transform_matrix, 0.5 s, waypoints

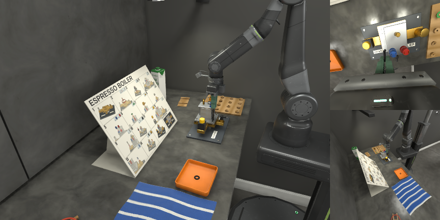R 408 29 156, 0 0 -100, 1 -100 0, 4. Base. Camera 86 998 664, 47 -75 -46, -86 -51 -4
matrix: 1.000 0.012 -0.004 0.408 0.012 -1.000 0.003 0.029 -0.004 -0.003 -1.000 0.156; gripper: 0.004
base: 0.000 0.000 0.000

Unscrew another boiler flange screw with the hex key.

matrix: 0.994 0.108 -0.003 0.408 0.108 -0.994 0.003 0.029 -0.003 -0.004 -1.000 0.153; gripper: 0.000
